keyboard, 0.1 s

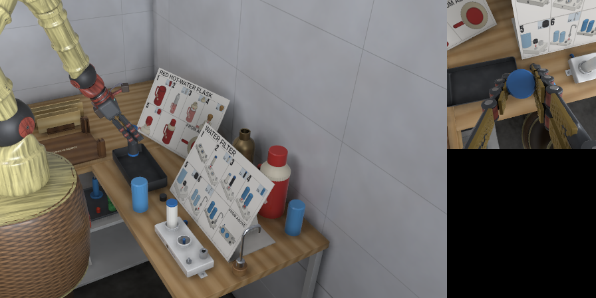R -261 885 1419, 50 85 17, 34 -1 -94, 33. Camera 1156, 3 55 84, 100 -5 0

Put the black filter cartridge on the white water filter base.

> d15 s19 e3 x10
